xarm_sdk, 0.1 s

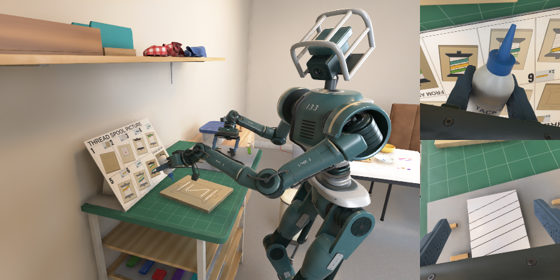R 369 -346 94, 32 65 -69, 89 -45 -1, 110. L 675 -99 103, 79 -37 -49, 56 76 33, 38. Base. Camera 573 898 550, -10 -95 -31, -99 10 0
right.set_servo_cartesian([369.0, -346.2, 94.2, -179.4, -46.0, 62.8])
right.set_gripper_position(850)
left.set_servo_cartesian([674.9, -98.7, 103.4, 145.5, 53.8, 114.8])
left.set_gripper_position(297)
base.move(0.0, 0.0, 0.0)

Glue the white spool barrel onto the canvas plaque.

right.set_servo_cartesian([368.9, -339.2, 71.2, -179.4, -46.0, 62.8])
left.set_servo_cartesian([674.8, -97.8, 103.4, 126.8, 34.8, 88.3])
left.set_gripper_position(221)
